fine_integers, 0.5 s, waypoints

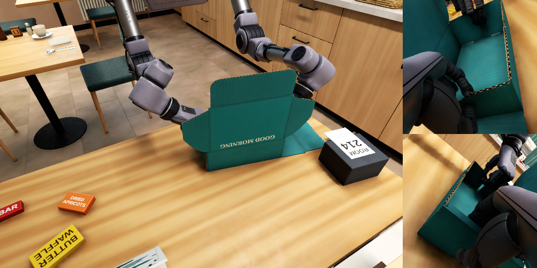R 562 -116 57, 11 14 -98, 15 98 15, 26, tips 15 26 124, 22 67 126, 5 67 125, -11 41 70, -27 37 59. L 604 122 41, -10 -9 -99, -30 95 -6, 0, tips 13 -37 109, 21 -49 109, 5 -45 62, -12 -43 56, -28 -40 50. Base. Camera 1101 -300 567, -71 25 -66, 36 93 -4
56157,-11574,5673,2477,30230,2229,2603,1529,2590,12415,2225,6703,12552,500,6683,12527,-1128,4074,6992,-2700,3734,5869,60385,12218,4060,4479,-29954,1137,0,1347,-3692,10917,2100,-4875,10918,500,-4528,6224,-1180,-4312,5566,-2766,-3969,5030,0,0,0

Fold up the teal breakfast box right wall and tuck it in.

55979,-11531,10826,2583,30221,3591,2546,1550,2583,12397,2193,6729,12554,500,6695,12456,-1129,3928,6701,-2729,3728,5877,59922,12180,3366,4424,-29722,1068,0,2233,-6205,9121,1950,-2728,8867,500,-4549,6301,-1163,-4264,5570,-2749,-4003,5093,-12,20,2
